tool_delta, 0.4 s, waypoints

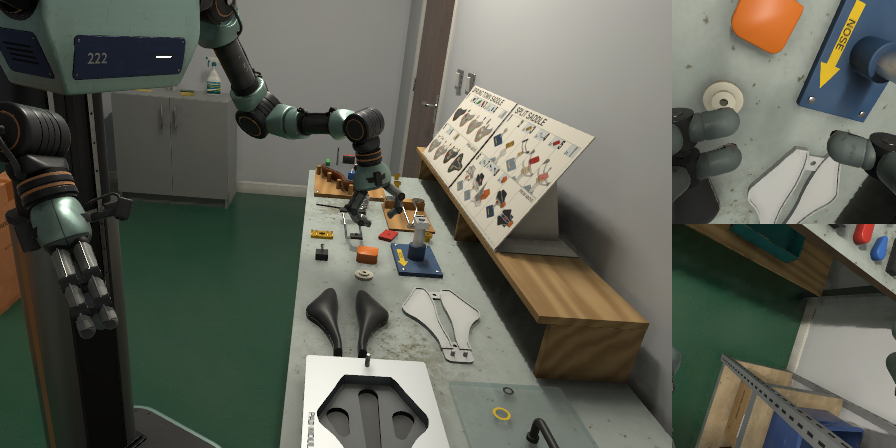R -252 349 503, 44 83 -35, 36 -52 -77, 126, tips 0 -75 146, 12 74 147, -12 74 147. L 141 432 1105, 26 97 1, 91 -25 33, 47, tips 0 33 129, 12 -32 131, -12 -32 130. Base. Camera 557, 3 38 93, 100 -9 0

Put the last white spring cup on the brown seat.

R500500500i500500500m500500500 L473446558529508507499t500500500i500500499m500500500 B500500500
